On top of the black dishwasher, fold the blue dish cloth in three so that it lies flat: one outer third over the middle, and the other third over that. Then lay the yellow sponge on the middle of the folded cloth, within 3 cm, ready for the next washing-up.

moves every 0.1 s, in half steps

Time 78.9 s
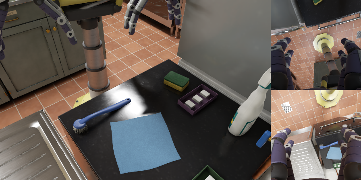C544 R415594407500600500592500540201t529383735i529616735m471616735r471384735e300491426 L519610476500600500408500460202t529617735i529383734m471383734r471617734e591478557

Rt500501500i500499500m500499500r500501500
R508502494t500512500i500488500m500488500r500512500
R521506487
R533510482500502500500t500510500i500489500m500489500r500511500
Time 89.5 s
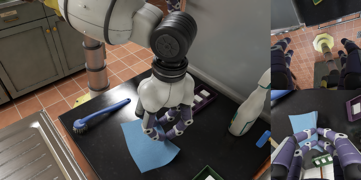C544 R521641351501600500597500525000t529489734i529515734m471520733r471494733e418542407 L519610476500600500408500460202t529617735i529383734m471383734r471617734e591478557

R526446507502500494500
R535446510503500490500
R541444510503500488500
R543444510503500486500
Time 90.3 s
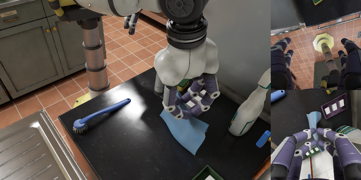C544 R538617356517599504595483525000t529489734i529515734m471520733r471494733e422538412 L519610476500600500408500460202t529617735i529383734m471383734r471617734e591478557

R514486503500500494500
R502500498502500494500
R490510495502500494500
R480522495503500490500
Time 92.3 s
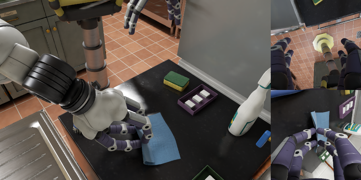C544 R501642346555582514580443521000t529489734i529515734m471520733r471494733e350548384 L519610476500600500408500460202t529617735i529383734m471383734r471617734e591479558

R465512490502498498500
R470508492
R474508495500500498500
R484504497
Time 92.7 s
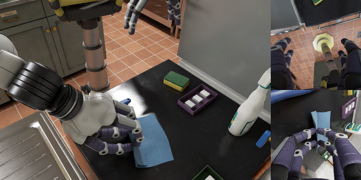C544 R494645344557581514578441521000t529489734i529515734m471520733r471494733e343551384 L519610476500600500408500460202t529617735i529383734m471383734r471617734e591478557

hold
R502500498
hold
hold
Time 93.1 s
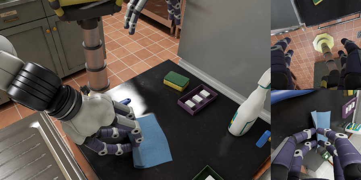C544 R494645344557581514578441521000t529489734i529515734m471520733r471494733e343551384 L519610476500600500408500460202t529617735i529383734m471383734r471617734e591478557

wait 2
Rr500507497
R500498500t500499499i500498498m500498499r500498499
R500496500502500500500t500486500i500511500m500508500r500483501
R500494500t500477501i500519501m500514502r500472502
R500496500t500479501i500520502m500515502r500474502
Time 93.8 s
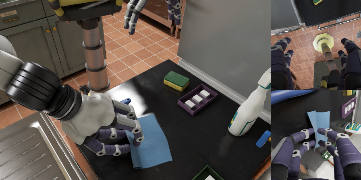C544 R494644344557581515578441520011t529481733i529519733m471523733r471486733e343551384 L519610476500600500408500460202t529617735i529383734m471383734r471617734e591478557

R500496500
R498494498500500502500
R494490498500500506500
R490486497497500510500
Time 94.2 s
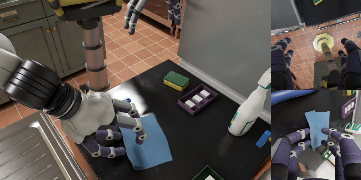C544 R493643343555582515579443520044t529465734i529535735m471535735r471465735e344550384 L519610476500600500408500460202t529617735i529383734m471383734r471617734e591478557

R486482497495500514500
R484476495495500520500
R484476495495500524500
R492474496492500528500
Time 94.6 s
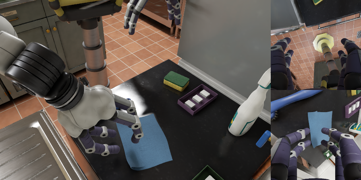C544 R489638343545588512586453522044t529465734i529535735m471535735r471465735e349541386 L519610476500600500408500460202t529617735i529383734m471383734r471617734e591478557

R500476500492500532500
R516476503492500534500
R534480508492500532500
R553492515492500528500
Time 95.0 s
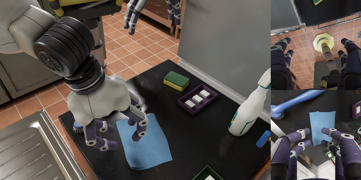C544 R491634343525596508594473523044t529465734i529535735m471535735r471465735e367532390 L519610476500600500408500460202t529617735i529383734m471383734r471617734e590478557

R571498518491500524500
R583502521493500522500
R587504523493500520500
R583510523493498516500
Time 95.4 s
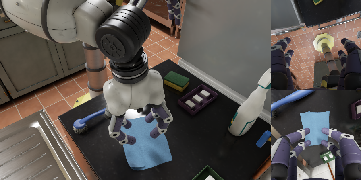C544 R506634347510599505596489524044t529465734i529535735m471535735r471465735e394533397 L519610476500600500408500460202t529617735i529383734m471383734r471617734e590478557

R577514522493498510500
R561516516496500506500
R545516511
R526510505
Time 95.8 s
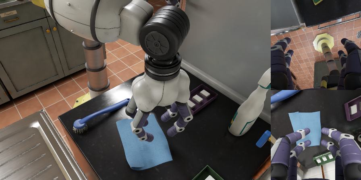C544 R518636350504600503597495525044t529465734i529535735m471535735r471465735e413541404 L519610476500600500408500460202t529617735i529383734m471383734r471617734e590478557

hold
hold
hold
R500504500
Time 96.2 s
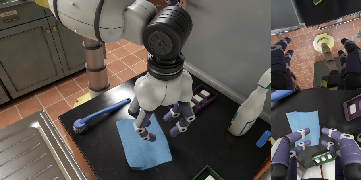C544 R520637350504600502597495525044t529465734i529535735m471535735r471465735e413541405 L519610476500600500408500460202t529617735i529383734m471383734r471617734e591478557

R504518504498498502500
R506532506496498506500
R508542508496498506500
R506542506496498506500
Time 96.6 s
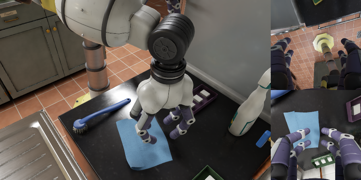C544 R521643351502600500596498526044t529465734i529535735m471535735r471465735e416543406 L519610476500600500408500460202t529617735i529383734m471383734r471617734e591478557

R502538504498498504500
R502530502498500504500
R502520500
R500516500
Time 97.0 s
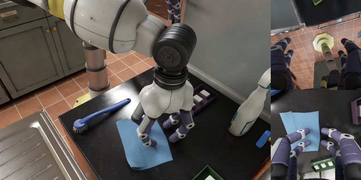C544 R521648352499600499596501527043t529465734i529534734m471534734r471465734e419546407 L519610477500600500408500460202t529617735i529383734m471383734r471617734e591478557

hold
Ri500502501
Rt500500501m500502501
hold
Rt500504500i500497501m500496500r500504500
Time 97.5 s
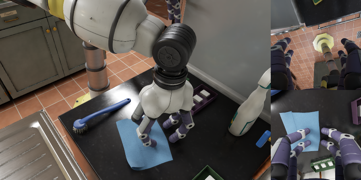C544 R521648352499600499596501527043t529465734i529534734m471535734r471465734e419546406 L519610477500600500408500460202t529617735i529383734m471383734r471617734e591478557

R500512500t500505500
Rr500504500
R498510500t500504500i500496500m500496500r500504500
R498508500t500504500m500496500r500504500
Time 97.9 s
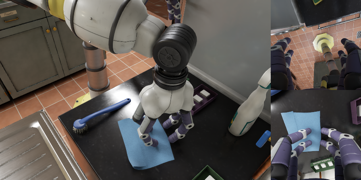C544 R522648352499600500596501526036t529471734i529532734m471530734r471470734e419547407 L519610477500600500408500460202t529617735i529383734m471383734r471617734e591478557

Rt500504500i500496500m500496500r500504500
Rt500504500i500496500m500496500r500504500
Rt500504500m500496500r500504500
Rt500504500i500496500m500496500r500504500
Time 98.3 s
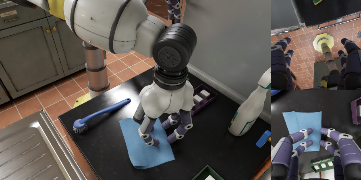C544 R521648352499600499596501526027t529476734i529529734m471525734r471475734e419546407 L519610476500600500408500460202t529617735i529383734m471383734r471617734e591478557

Rt500504500i500501500m500496500r500504500
Rt500504500m500496500r500504500
Rt500504501m500496501r500504501
R500508500t500503501i500502501m500496501r500504501
